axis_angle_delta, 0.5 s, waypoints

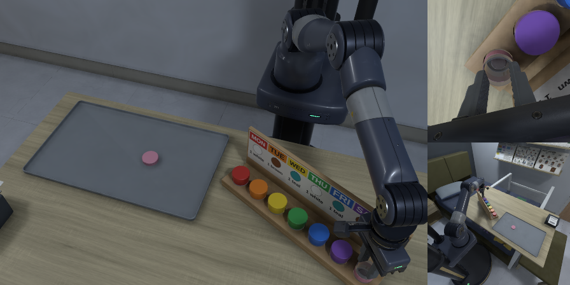R 649 277 66, 0 0 -100, -84 -54 0, 28. Base. Camera 1119 117 871, -63 -24 -74, -34 94 -1

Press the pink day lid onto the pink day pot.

position: -1.4 -5.4 5.4; rotation: 0.76 -0.65 -0.04 0.1
base: 0.0 0.0 0.0
